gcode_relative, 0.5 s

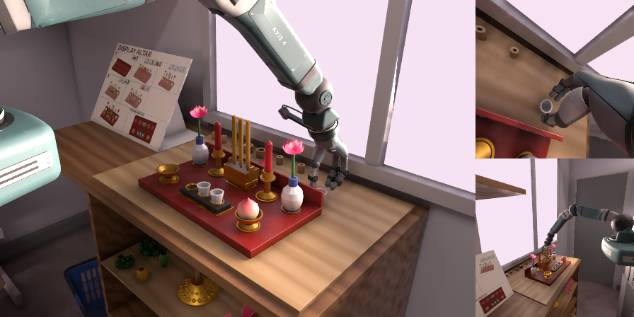R 638 -325 58, -19 12 -97, 84 -50 -23, 40, tips 15 20 125, 24 74 126, 7 75 125. Base. Camera -196 -553 509, 80 43 -42, 48 -88 1

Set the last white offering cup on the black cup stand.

G91 G1 X0.1 Y-0.2 Z-21.0 A0.0 B0.0 C0.0 S37.2
M100 (thumb) -0.1 1.5 0.0
M100 (index) 0.0 -2.1 0.0
M100 (middle) 0.1 -1.7 0.1
